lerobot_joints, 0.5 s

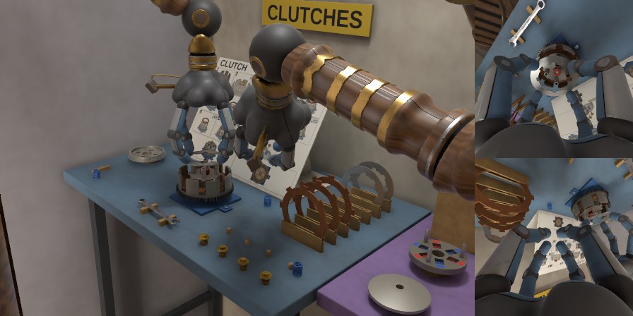R joints 52 40 -107 121 12 -72 12, 613 32 993, 57 32 -75, 32 75 57, 23, tips 0 -22 179, 22 0 179, 0 21 179, -21 0 179. L joints 38 89 -125 96 89 -55 -45, 650 208 943, -4 -4 -100, 22 97 -5, 84, tips 0 50 178, 53 1 179, 0 -53 179, -54 1 179. Torso joints 514. Base. Camera -146 -354 1307, 80 48 -36, 52 -86 1
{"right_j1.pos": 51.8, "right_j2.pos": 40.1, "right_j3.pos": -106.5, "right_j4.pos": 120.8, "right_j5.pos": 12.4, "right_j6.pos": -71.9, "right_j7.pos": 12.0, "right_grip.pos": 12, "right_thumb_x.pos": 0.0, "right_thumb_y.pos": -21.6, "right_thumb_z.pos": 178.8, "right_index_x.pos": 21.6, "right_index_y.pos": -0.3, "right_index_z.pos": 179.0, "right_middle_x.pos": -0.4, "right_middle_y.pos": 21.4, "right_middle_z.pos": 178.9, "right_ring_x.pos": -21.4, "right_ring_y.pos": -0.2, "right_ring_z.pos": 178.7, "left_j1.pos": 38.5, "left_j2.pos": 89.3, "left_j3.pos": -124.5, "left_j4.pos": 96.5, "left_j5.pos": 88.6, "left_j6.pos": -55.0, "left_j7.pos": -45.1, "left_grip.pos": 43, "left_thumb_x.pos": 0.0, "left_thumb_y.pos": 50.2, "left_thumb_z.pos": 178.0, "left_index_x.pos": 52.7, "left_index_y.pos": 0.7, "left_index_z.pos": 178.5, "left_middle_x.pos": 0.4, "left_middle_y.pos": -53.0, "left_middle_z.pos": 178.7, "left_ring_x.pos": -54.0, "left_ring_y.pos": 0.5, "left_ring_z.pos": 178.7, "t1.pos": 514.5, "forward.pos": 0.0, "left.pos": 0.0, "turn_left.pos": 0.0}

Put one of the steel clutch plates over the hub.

{"right_j1.pos": 33.7, "right_j2.pos": 44.9, "right_j3.pos": -78.9, "right_j4.pos": 99.6, "right_j5.pos": 40.8, "right_j6.pos": -98.7, "right_j7.pos": 19.8, "right_grip.pos": 12, "right_thumb_x.pos": 0.0, "right_thumb_y.pos": -21.6, "right_thumb_z.pos": 178.8, "right_index_x.pos": 22.4, "right_index_y.pos": -0.4, "right_index_z.pos": 178.4, "right_middle_x.pos": -0.4, "right_middle_y.pos": 21.7, "right_middle_z.pos": 179.0, "right_ring_x.pos": -22.4, "right_ring_y.pos": -0.1, "right_ring_z.pos": 178.2, "left_j1.pos": 37.6, "left_j2.pos": 89.5, "left_j3.pos": -126.0, "left_j4.pos": 97.8, "left_j5.pos": 83.5, "left_j6.pos": -54.3, "left_j7.pos": -42.3, "left_grip.pos": 35, "left_thumb_x.pos": 0.0, "left_thumb_y.pos": 32.3, "left_thumb_z.pos": 171.5, "left_index_x.pos": 24.6, "left_index_y.pos": -0.3, "left_index_z.pos": 168.5, "left_middle_x.pos": 0.1, "left_middle_y.pos": -24.1, "left_middle_z.pos": 167.8, "left_ring_x.pos": -24.3, "left_ring_y.pos": -0.3, "left_ring_z.pos": 167.8, "t1.pos": 516.0, "forward.pos": -0.1, "left.pos": 0.0, "turn_left.pos": 0.0}
